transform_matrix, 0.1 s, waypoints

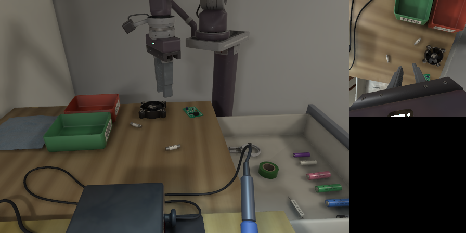R 469 57 906, -1 -1 -100, -43 -90 1, 31. Camera 951 466 1163, -69 -54 -48, -60 80 -3
matrix: 0.903 -0.430 -0.005 0.469 -0.430 -0.903 -0.008 0.057 -0.001 0.010 -1.000 0.906; gripper: 0.031

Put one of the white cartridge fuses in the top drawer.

matrix: 0.880 -0.476 -0.001 0.487 -0.476 -0.880 -0.001 0.076 -0.001 0.001 -1.000 0.889
